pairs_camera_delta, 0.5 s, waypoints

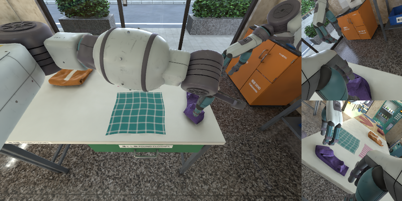R 379 -143 584, -1 67 74, -100 2 -2, 31, tips 21 32 153, 30 83 155, 6 84 154. L 206 30 487, 0 67 74, -62 58 -52, 45, tips 21 -25 153, 30 -91 155, 6 -90 155. Base. Head 0 48. Camera 1274, 0 -67 -74

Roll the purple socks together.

R: position x=+0 y=+0 z=+0 grip=-1 thumb thumb_x=+0 thumb_y=+0 thumb_z=+0 index index_x=+0 index_y=+0 index_z=+0 middle middle_x=+0 middle_y=+0 middle_z=-1 | L: position x=-12 y=+15 z=+15 rotation rx=+5.0 ry=+7.5 rz=+1.8 grip=-16 thumb thumb_x=+1 thumb_y=-11 thumb_z=-1 index index_x=+0 index_y=+9 index_z=+0 middle middle_x=+0 middle_y=+9 middle_z=+0 | base forward=+0 left=+0 turn_left=+0.0
